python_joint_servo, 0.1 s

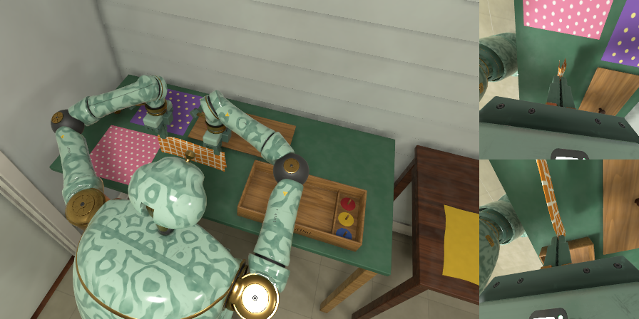R joints 126 -2 -91 74 -109 115 -58, 509 73 196, 0 0 -100, 99 10 0, 2. L joints 116 57 -77 110 155 -137 23, 488 279 195, -1 0 -100, 99 10 -1, 2. Torso joints 177. Base. Camera -59 -264 1035, 54 24 -80, 44 -90 3
right.servo_j([2.192, -0.040, -1.580, 1.284, -1.911, 2.013, -1.005])
right.gripper.move(0.002)
left.servo_j([2.024, 0.999, -1.349, 1.928, 2.698, -2.390, 0.410])
left.gripper.move(0.002)
torso.move(0.177)
base.move(0.000, 0.000, 0.000)

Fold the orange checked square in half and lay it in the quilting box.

right.servo_j([2.192, -0.040, -1.580, 1.286, -1.911, 2.012, -1.004])
right.gripper.move(0.000)
left.servo_j([2.023, 0.999, -1.348, 1.928, 2.697, -2.390, 0.409])
left.gripper.move(0.000)
